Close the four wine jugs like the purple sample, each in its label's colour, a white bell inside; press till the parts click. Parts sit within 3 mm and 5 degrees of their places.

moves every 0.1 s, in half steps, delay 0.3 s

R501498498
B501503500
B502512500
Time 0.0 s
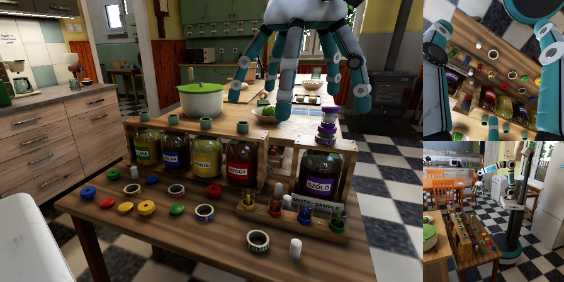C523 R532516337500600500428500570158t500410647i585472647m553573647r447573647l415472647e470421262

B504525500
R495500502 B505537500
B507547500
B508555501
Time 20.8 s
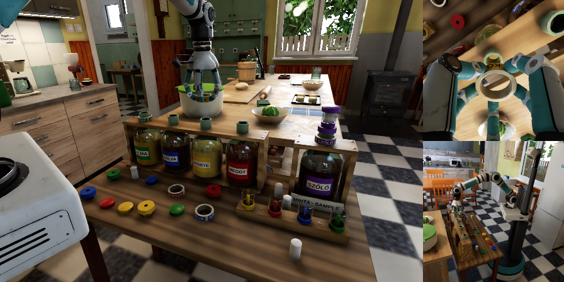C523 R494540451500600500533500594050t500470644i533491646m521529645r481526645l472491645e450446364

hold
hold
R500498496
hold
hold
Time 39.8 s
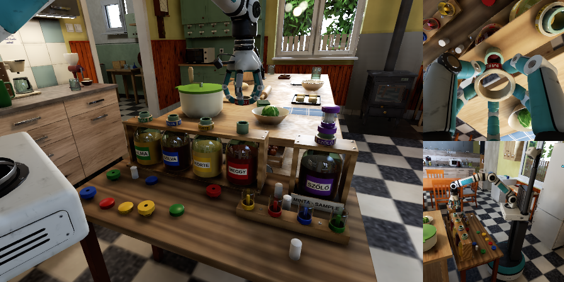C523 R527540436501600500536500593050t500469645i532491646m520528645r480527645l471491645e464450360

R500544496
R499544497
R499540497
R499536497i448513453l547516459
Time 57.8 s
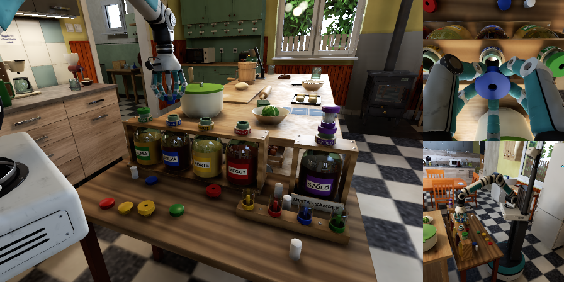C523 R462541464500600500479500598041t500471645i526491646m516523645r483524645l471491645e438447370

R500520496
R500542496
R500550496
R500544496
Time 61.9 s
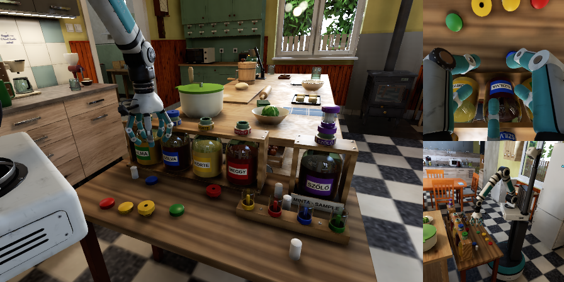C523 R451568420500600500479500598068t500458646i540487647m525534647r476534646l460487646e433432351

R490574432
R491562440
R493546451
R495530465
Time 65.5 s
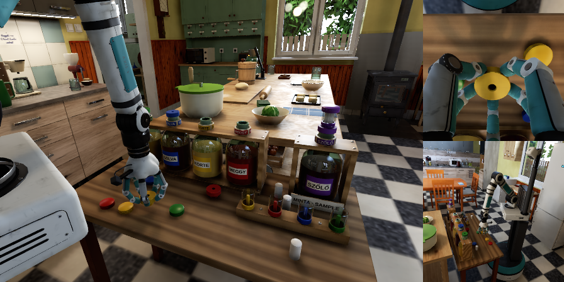C523 R449603398500600500479500598041t500471644i526492645m515523645r482523645l471490645e440445367

R537420551
R537422551
R539422552
R543422551i451514454m472458455r532459454l549517455
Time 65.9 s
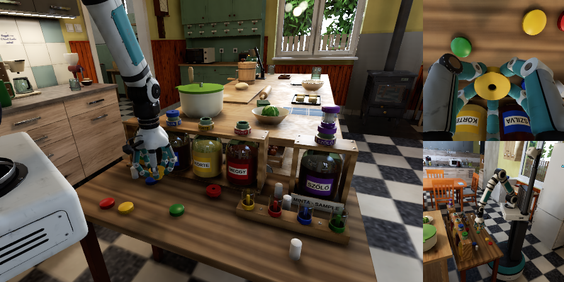C523 R456586409500600500479500598041t500471644i526492645m515523645r482523645l471490645e439437358

R546422550
R548426551
R549430552
R553434554
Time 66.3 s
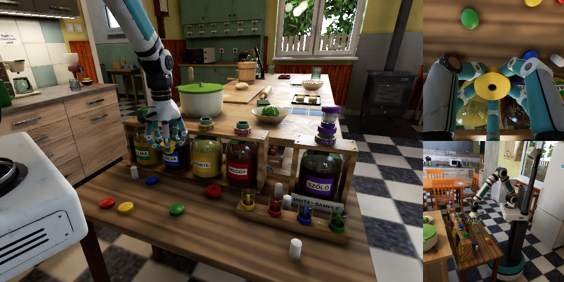C523 R465569421500600500479500598041t500471644i526492645m516523645r482523645l471491645e439434353

R557438555
R562442558
R562448558
R557456553
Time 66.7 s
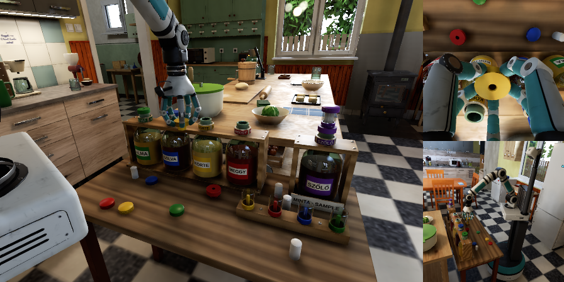C523 R476554433500600500479500598041t500471644i526492645m516522645r483523645l471491645e441435354

R551464548
R539474536
R527482523
R515490511
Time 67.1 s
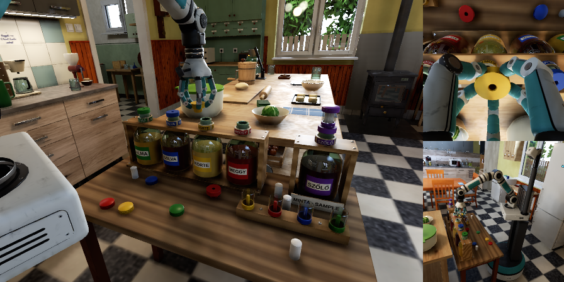C523 R489544445500600500479500598041t500471644i526492645m516522645r483523645l471491645e447441360

hold
hold
hold
hold
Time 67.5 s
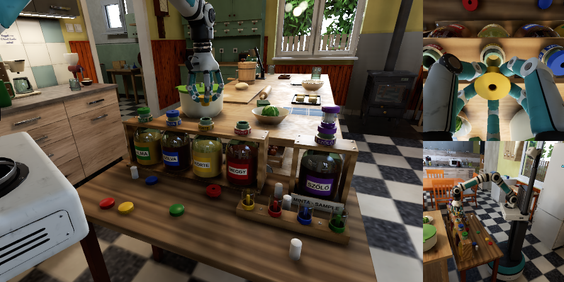C523 R495541451500600500479500598041t500471644i526492645m516522645r483523645l471491645e450446364

hold
R500498496
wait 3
R500520496
R497542497
R499550497
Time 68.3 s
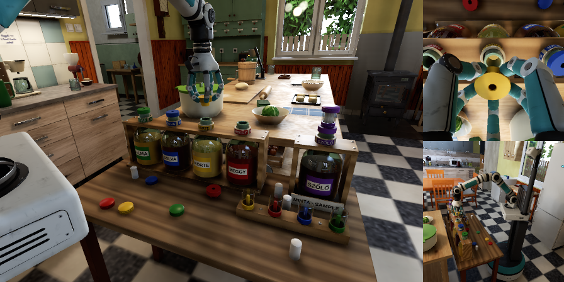C523 R494541450500600500479500598041t500471644i526492645m516522645r483523645l471491645e450446364

R499546497
R500538496
R499528497
R499520497
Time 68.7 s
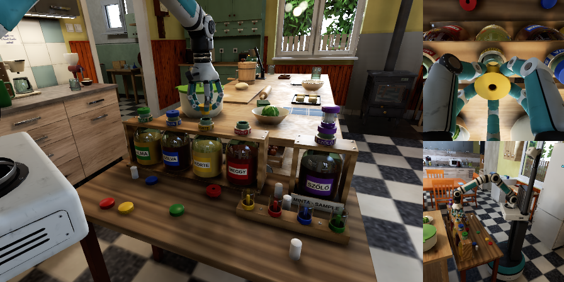C523 R494550450500600500479500598041t500471644i526492645m516522645r483523645l471491645e451448366

R499520497
R501524498
R502526496
R500536496
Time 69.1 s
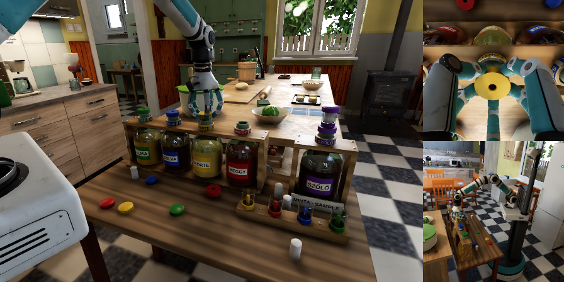C523 R494556450500600500479500598041t500471644i526492645m516522645r483523645l471491645e452450368

R500542496
R500544496i451515454r530458455l548515457
R500542496
R500528496
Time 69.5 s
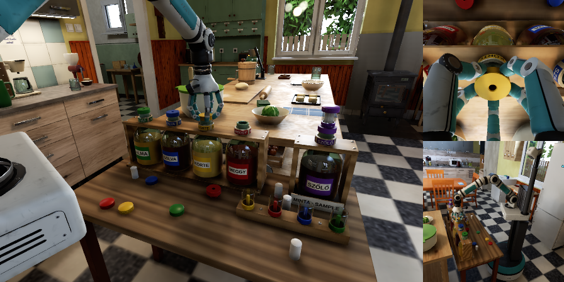C523 R494558450501600501479499598041t500471644i526492645m516522645r483523645l472491645e452451369

R500514496
R500504496
R500496496
R500494496
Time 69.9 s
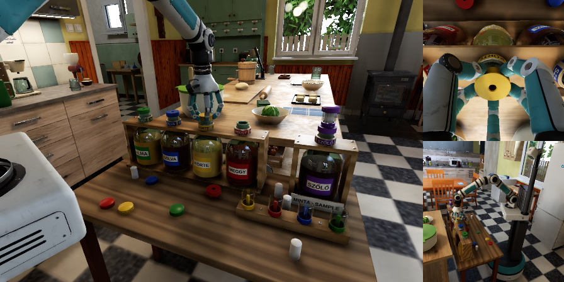C523 R494558450500600501479500598041t500471644i526492645m516522645r483523645l472491645e452451369

hold
hold
Rt500521489i470509482m482474482r519474482l530510483
R502498496t500499500i499500500m500499500r500499500l501500500
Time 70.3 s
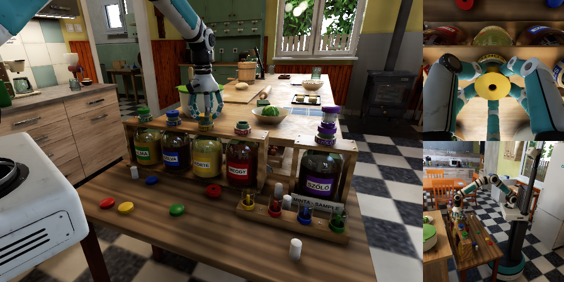C523 R494558450500600500479500598041t500471644i526492645m516522645r483523645l472491645e452451368

Ri499500500m500499500r500500501l501500500
R500496496i500500499m500500499r500500499l500500499
R500482496t500500499i499500499r500500499l500500499
R499464493i500500499m500500499
R495448476t500495500i504499500m502503500r498502500l497499500
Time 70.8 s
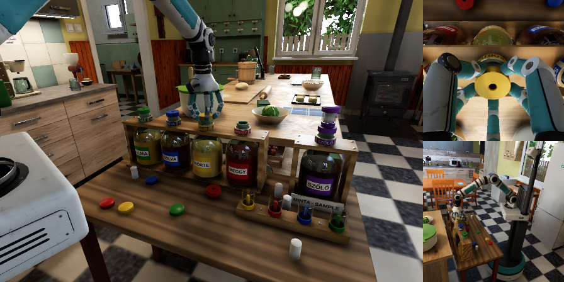C523 R494557450500600500479500598045t500469645i528491646m517524646r481525646l470490646e452450368

R490444452t500490502i511496501m507509501r494508501l492497501
R482460427t500490502i511496501l492497501
R475484413l494498501
R470512408l496499501
